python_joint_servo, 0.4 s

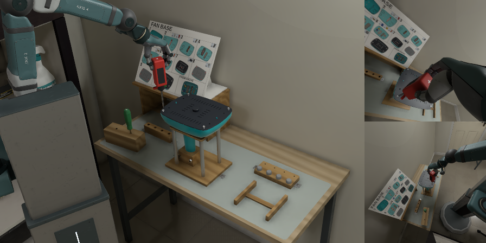R joints 84 0 120 24 0, 121 -471 487, 0 1 -100, 10 -99 -1, 37, tips 15 20 124, 21 74 125, 4 71 125. Torso joints 716. Base. Camera -1278 78 1194, 77 -34 -54, -45 -89 -7
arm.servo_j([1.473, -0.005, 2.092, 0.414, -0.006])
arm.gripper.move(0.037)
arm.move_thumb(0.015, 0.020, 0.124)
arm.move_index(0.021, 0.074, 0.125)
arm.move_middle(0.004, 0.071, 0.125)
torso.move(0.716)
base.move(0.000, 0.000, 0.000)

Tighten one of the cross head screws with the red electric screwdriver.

arm.servo_j([1.475, 0.000, 2.101, 0.400, -0.008])
arm.gripper.move(0.022)
arm.move_thumb(0.018, 0.050, 0.115)
arm.move_index(0.020, 0.055, 0.120)
arm.move_middle(0.004, 0.060, 0.122)
